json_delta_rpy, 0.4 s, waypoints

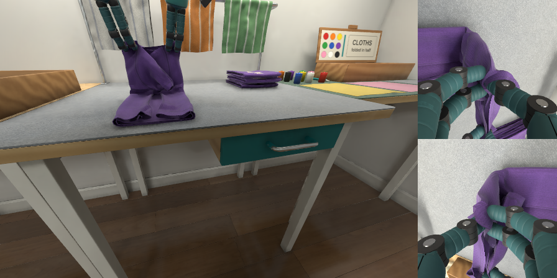R 684 -54 923, 41 15 -90, -91 0 -42, 0, tips 0 -7 145, 12 7 144, -12 6 147. L 684 59 926, 43 -16 -89, 90 0 43, 0, tips 0 5 145, 12 -10 145, -12 -7 147. Base. Head -15 28. Camera 178 -24 889, 85 -23 -47, -26 -97 0

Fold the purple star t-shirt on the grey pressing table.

{"right": {"position": {"x": 12.4, "y": 0.0, "z": 0.9}, "rotation": {"roll": 0.0, "pitch": -0.1, "yaw": 0.0}, "thumb": {"thumb_x": 0.0, "thumb_y": 26.0, "thumb_z": -16.6}, "index": {"index_x": 0.0, "index_y": -14.8, "index_z": -6.6}, "middle": {"middle_x": 0.0, "middle_y": -22.4, "middle_z": -12.3}}, "left": {"position": {"x": 11.8, "y": 0.6, "z": 0.0}, "rotation": {"roll": 0.0, "pitch": -0.1, "yaw": 0.0}, "thumb": {"thumb_x": 0.0, "thumb_y": -27.7, "thumb_z": -18.0}, "index": {"index_x": 0.0, "index_y": 19.2, "index_z": -9.3}, "middle": {"middle_x": 0.0, "middle_y": 23.2, "middle_z": -13.0}}, "base": {"forward": -10.6, "left": 0.0, "turn_left": 0.0}}
